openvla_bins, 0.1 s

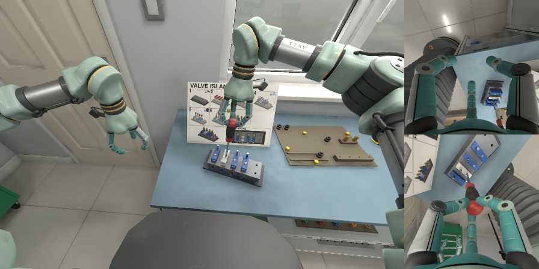R 101 -44 529, -7 80 60, -11 59 -80, 14, tips 0 -12 144, 14 9 145, -14 9 144. L -239 32 542, 0 69 72, -24 -70 67, 63, tips 0 39 147, 34 -20 147, -34 -20 146. Base. Head 5 46. Camera 1392, 0 -69 -72

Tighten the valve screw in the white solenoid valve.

127 128 128 129 97 96 0 128 128 128 128 128 128 128 128 128 128 128 128 128 128 128 113 128 128 128 128 128 128 128 128 128 128 128 128 128 128
